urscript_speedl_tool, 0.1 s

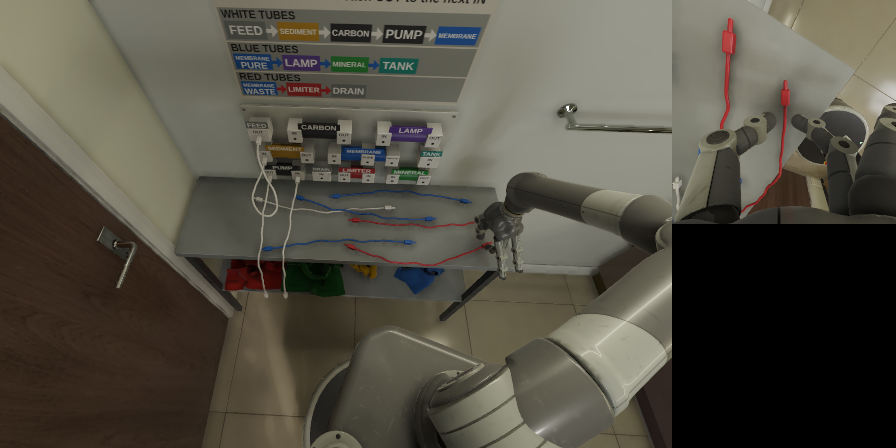R 488 943 487, 0 100 0, 37 0 -93, 20, tips 0 -23 176, 30 124 158, 0 20 178, -30 124 157. Base. Head 22 60. Camera 1780, 0 86 50, 100 0 0

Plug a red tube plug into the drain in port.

speedl(in_tool([0.028, 0.001, 0.051, 0.00, 0.00, -0.09]), a=5)
rq_move(221)
set_thumb([0.000, 0.000, 0.000])
set_index([0.000, 0.000, 0.000])
set_middle([0.000, 0.000, 0.000])
set_ring([0.000, 0.000, 0.000])
set_base([0.000, 0.000, 0.00])
set_head([0.00, 0.00])
